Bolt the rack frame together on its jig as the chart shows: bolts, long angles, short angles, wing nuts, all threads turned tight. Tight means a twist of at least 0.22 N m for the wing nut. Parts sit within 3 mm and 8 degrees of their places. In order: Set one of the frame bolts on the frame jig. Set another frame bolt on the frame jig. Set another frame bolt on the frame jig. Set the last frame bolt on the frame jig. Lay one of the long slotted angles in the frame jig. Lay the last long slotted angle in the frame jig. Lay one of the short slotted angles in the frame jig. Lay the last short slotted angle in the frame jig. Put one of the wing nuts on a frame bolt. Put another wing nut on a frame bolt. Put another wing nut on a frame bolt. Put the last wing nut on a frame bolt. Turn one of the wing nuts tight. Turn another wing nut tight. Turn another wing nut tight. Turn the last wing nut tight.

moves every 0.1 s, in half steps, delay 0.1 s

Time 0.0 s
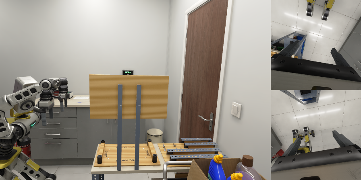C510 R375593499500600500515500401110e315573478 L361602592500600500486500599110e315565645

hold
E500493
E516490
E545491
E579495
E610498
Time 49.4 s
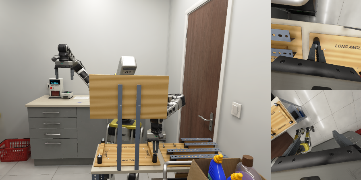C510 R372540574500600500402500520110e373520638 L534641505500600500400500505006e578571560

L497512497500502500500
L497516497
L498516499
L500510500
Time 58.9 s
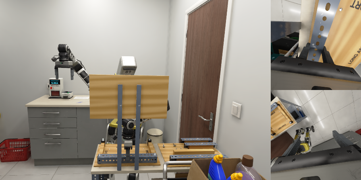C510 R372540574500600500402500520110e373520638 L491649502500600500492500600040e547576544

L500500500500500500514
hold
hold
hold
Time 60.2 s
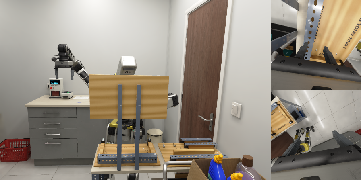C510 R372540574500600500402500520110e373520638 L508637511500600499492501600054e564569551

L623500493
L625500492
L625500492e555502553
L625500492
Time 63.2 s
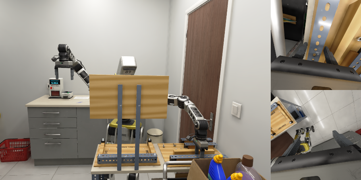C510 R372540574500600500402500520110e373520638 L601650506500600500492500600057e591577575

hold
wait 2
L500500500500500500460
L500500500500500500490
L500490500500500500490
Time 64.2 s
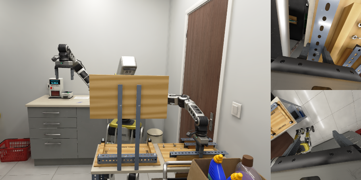C510 R372540574500600500402500520110e373520638 L601642506500600500492500600040e592576576

L436452527
L415482536
L407496540
L407498540
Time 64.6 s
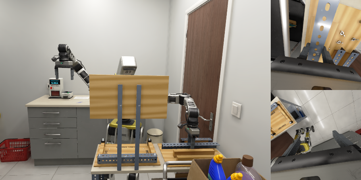C510 R372540574500600500402500520110e373520638 L586633512501600500492500600040e596574583

L405498540
L405500540
L407500540
L407498540e494490492
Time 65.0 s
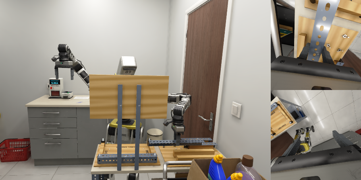C510 R372540574500600500402500520110e373520638 L566633520501600500492501600040e597575586

L405498540
L406498538
L407500540
L407498540
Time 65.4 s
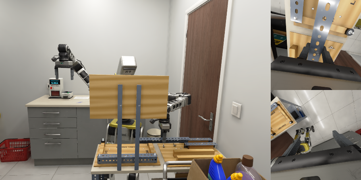C510 R372541574500600500402500520110e373519638 L546633529501600499492501600040e595573582

L407498540e474482459
L408498538
L410498539
L407498540
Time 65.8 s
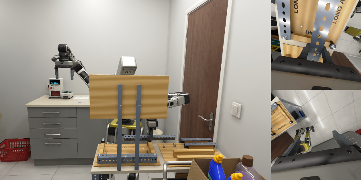C510 R372540574500600500402500520110e373520638 L526633537501600499492501600040e590570573

L407498540
L408498538
L410498539
L410498539e422484444
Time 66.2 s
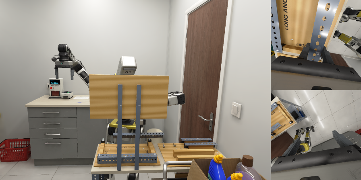C510 R372540574500600500402500520110e373520638 L506633546501600499492501600040e578567560

L410500539e415482449
L426514533e424496460
L457536519e455516475
L483548508e475522487
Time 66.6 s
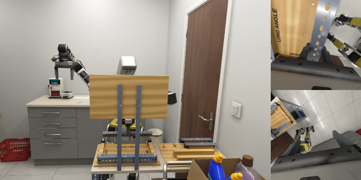C510 R371541574500600500402500520110e373520638 L488636554501600499492501600040e560565549

L498546501
L500530500
L500512500
hold
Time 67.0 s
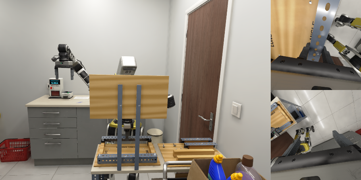C510 R372540574500600500402500520110e373520638 L487644554500600500492500600040e557570547

hold
L500506500502500501500
L500516500
L500520500
L500518500
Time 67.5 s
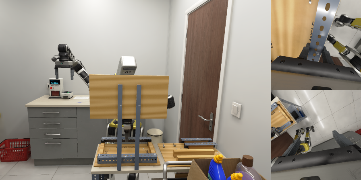C510 R372540574500600500402500520110e373520638 L487646554500600500492500600040e556571547

L500510500
hold
hold
L500500500500500500514
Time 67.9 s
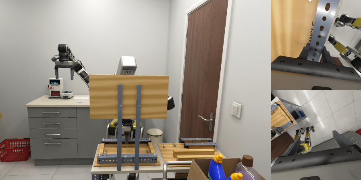C510 R372540574500600500402500520110e373520638 L487649554500600500492500600040e556573547

hold
hold
hold
L500496500
L500480500
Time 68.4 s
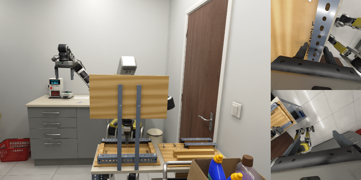C510 R372540574500600500402500520110e373520638 L487649554500600500492500600054e556573547

L504462501
L525448499
L555442497500500500503
L591462495
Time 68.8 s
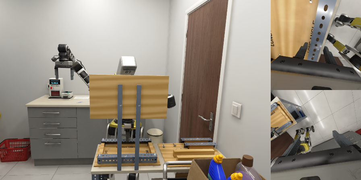C510 R372541574500600500402500520110e373520638 L489642554500600500492500600054e559569548

L616488494e615502579
L626500495e618510598
L626500495
L627500493
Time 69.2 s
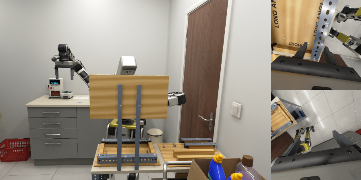C510 R372540574500600500402500520110e373520638 L513637552499600500492500600057e583569565

L629502493
L629502493
L629500493
L629500491
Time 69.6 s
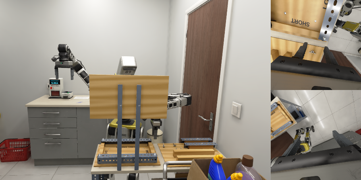C510 R372540574500600500402500520110e373520638 L540637551499600500492500600057e600577592

L631502492
L631502492e507528579
L631500492e501526561
L629500491e499518541
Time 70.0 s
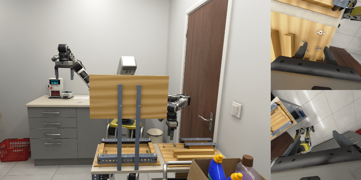C510 R372540574500600500402500520110e373520638 L568637550499600500492500600057e603583613

L631500492
L630500489499500498500
L629502491
L621502491e500500492
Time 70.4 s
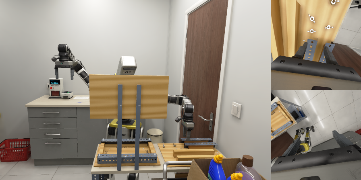C510 R372540574500600500402500520110e373520638 L596637548499600500492500600057e603585620

L607506491e501500484
L571520493
L537530496
L513520498
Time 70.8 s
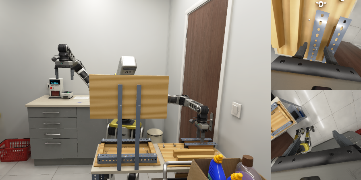C510 R372540574500600500402500520110e373520638 L618639547499600500492500600057e603585618

hold
L501500498
L501500498
L501502498
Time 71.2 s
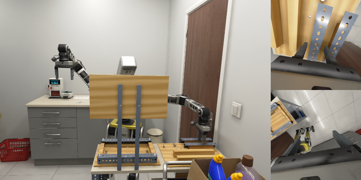C510 R372540574500600500402500520110e373520638 L620642547500600500492500600057e603584617

L498516499
L498528499
L499534498
L501534498
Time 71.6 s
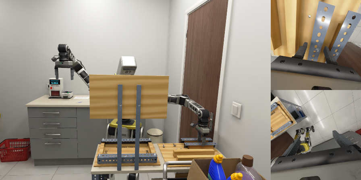C510 R372540574500600500402500520110e373520638 L619646547500600500492500600057e603584617

L500522500
L500506500500500500460
L500500500500500500460
L500498500500500500460
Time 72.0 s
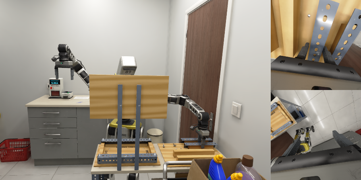C510 R372540574500600500402500520110e373520638 L619650547500600500492500600039e603584616

L500498500500500500490
L500496500500500500490
L500480500500500500490
L498458499e498508506
L490428499500498500500
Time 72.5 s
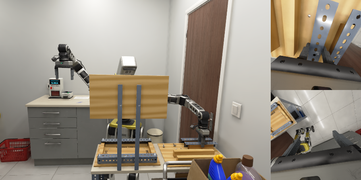C510 R372540574500600500402500520110e373520638 L619647547500600500492500600040e603584616

L474412497500492500500
L434436491500482500500
L394472484500472500500
L374494483500468500500e501500484
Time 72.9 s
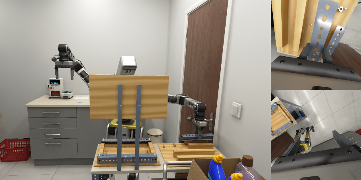C510 R372540574500600500402500520110e373519638 L609633545500600500482500598040e603584617

L370498483499468502500e500496471
L370500483499466502500e499490460
L370500483501466502500e498486449
L370500483501466502500
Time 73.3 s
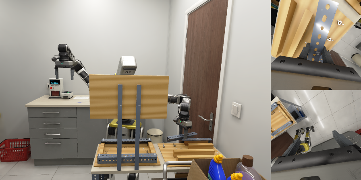C510 R372540574500600500402500520110e373519638 L581633542501600500458501591040e603583612

L370498483499466502500
L370500483499466502500
L370500483501468502500
L370500483502468501500
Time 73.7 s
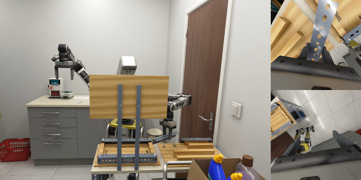C510 R372540574500600500402500520110e373520638 L553633538500600500437500577040e601577596

L370500483500466500500
L368498483499466502500e434464396
L370498483499466502500
L374498483499466502500
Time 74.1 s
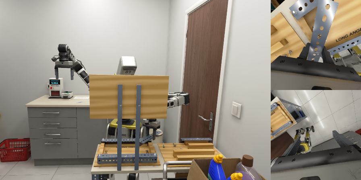C510 R372540574500600500402500520110e373520638 L525633535501600500419501559040e589570573

L376500483499468502500
L380500482499470502500
L386500484499470502500
L392500486499472502500e402488451
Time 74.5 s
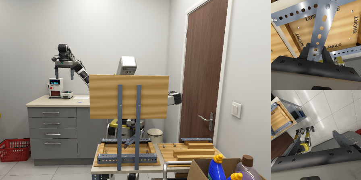C510 R372540574500600500402500520110e373520638 L499633531501600500408500538040e569566554

L398500487500474500500
L400498486500474500500
L400498486499474502500
L400500486499474502500
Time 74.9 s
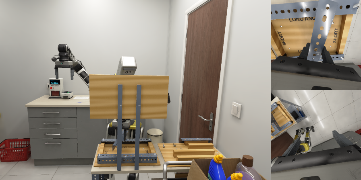C510 R372540574500600500402500520110e373520638 L476633528501600500402501518040e548565545

L399500488499474502500
L399500488500474500500
L406504488498476499500
L434524490498484501500
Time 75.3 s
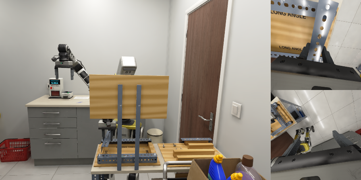C510 R372540574500600500402500520110e373520638 L454633525501600501400501498040e526566542

L466544494499492502500
L490550497499496502500
L499542498
L500522500
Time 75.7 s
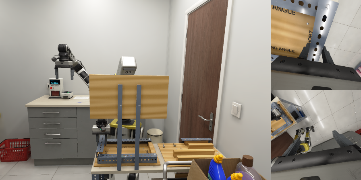C510 R372540574500600500402500520110e373520638 L448643524500600500400500492040e516572543

L500506500
hold
hold
L501506498
L500514500
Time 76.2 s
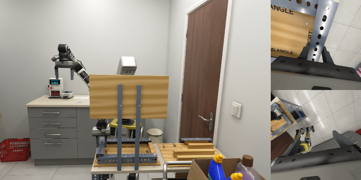C510 R372540574500600500402500520110e373520638 L447645524500600500400500492040e516573543

L500520500
L500518500
L500510500
hold
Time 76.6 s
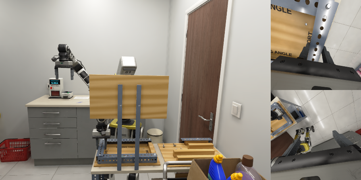C510 R372540574500600500402500520110e373520638 L448649524500600500400500492040e515576543

hold
L500500500500500500514
hold
hold
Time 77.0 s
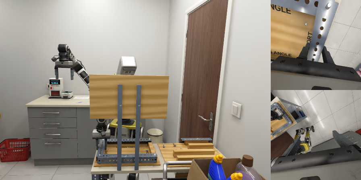C510 R372540574500600500402500520110e373520638 L447649524500600500400500492054e515576543

hold
L500496500
L500480500
L506462502500498500500
L529448506500492500500
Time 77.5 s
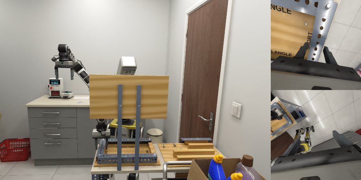C510 R372540574500600500402500520110e373520638 L447647524500600500400500492054e515575543

L556446514500484500503
L590464521500476500500e590458499
L615488529502470499500e613470505
L625500529502468501500
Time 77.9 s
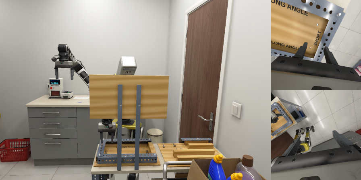C510 R372540574500600500402500520110e373520638 L459637527500600499402500481057e528567542

L625502529500468500500
L624502531501466498500
L624500531502466499500
L627502530502468499500
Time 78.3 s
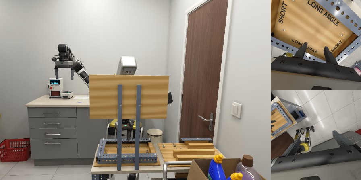C510 R372540574500600500402500520110e373520638 L486637534499600499409499458057e555564548

L627502530501468498500
L627502530501466498500e609512585
L627500530501466498500e601518598
L627500530501466498500
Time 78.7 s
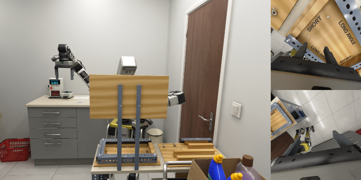C510 R372540574500600500402500520110e373520638 L514637540500600500423499437057e581566563

L627502530501468498500
L627502530501468498500
L627502528501466498500
L627500528500466500500
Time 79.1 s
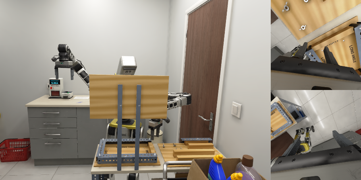C510 R372540574500600500402500520110e373519638 L541637547500600499441499419057e599575590

L629500529502468499500e517556623
L629502529502468499500e503550607
L627502528501466498500e494542594
L630500531501466498500e489532582
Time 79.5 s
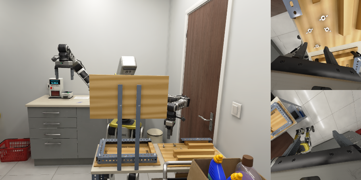C510 R372540574500600500402500520110e373520638 L568637553499600500463499407057e603586617

L630500531501466498500e487522567
L630502531501468498500e488514549
L629502531501468496500e491508533
L621504528501468498500e494504521
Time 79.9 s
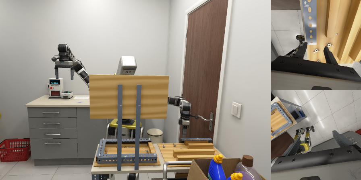C510 R372540574500600500402500520110e373520638 L595637560499600499487499401057e600592632

L607508525501472498500e497500510
L572520517501482498500e499502504
L537530509501492498500
L516522502
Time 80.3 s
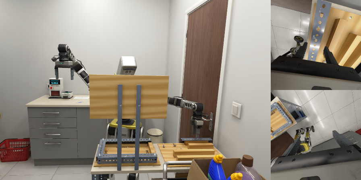C510 R372540574500600500402500520110e373520638 L616639565499600499507499400057e599593635

hold
hold
hold
L500514500
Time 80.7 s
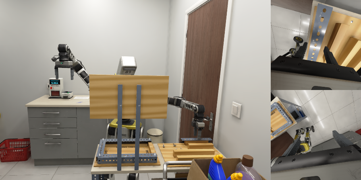C510 R372540574500600500402500520110e373520638 L618642566500600500508500400057e599593635

L499530502
L501536502
L500534500
L500520500
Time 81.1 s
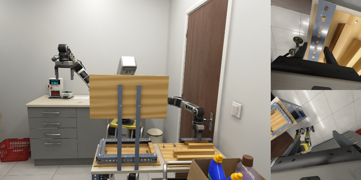C510 R372540574500600500402500520110e373520638 L618648566500600500507500400057e599593636

L500506500500500500460
L500500500500500500460e498508499
L500500500500500500460
L500500500500500500490
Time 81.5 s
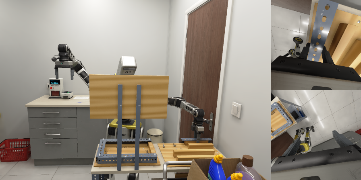C510 R372540574500600500402500520110e373520638 L618650566500600500508500400039e599594636

L500498500500500500490
L500482500500500500490
L498458499
L491430495500504500500
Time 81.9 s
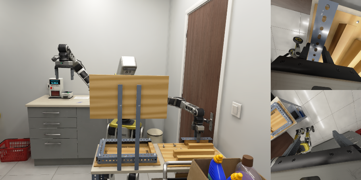C510 R372540574500600500402500520110e373520638 L618647566500600500508500400040e599594636

L477412491500510500500
L440434477500530500500
L403470460500550500500
L385492452502560501500
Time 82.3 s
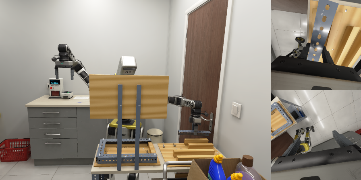C510 R372540574500600500402500520110e373520638 L609633562500600500491500400040e600590634

L380498453502562501500
L380500453500562500500
L383500452499560502500
L385500452499560502500
